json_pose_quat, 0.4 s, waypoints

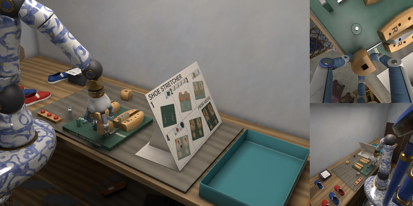R 301 -220 94, 17 1 -99, 48 -87 8, 48, tips 0 -31 147, 28 16 147, -28 17 146. Base. Camera -500 -1003 754, 74 50 -45, 57 -82 3
{"arm": {"position": [0.301, -0.220, 0.094], "rotation": [0.018, 0.964, 0.252, 0.084], "gripper": 0.048, "thumb": [0.000, -0.031, 0.147], "index": [0.028, 0.016, 0.147], "middle": [-0.028, 0.017, 0.146]}, "base": [0.000, 0.000, 0.000]}

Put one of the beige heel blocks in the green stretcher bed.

{"arm": {"position": [0.301, -0.220, 0.089], "gripper": 0.034, "thumb": [0.000, -0.021, 0.144], "index": [0.016, 0.009, 0.143], "middle": [-0.018, 0.010, 0.142]}}
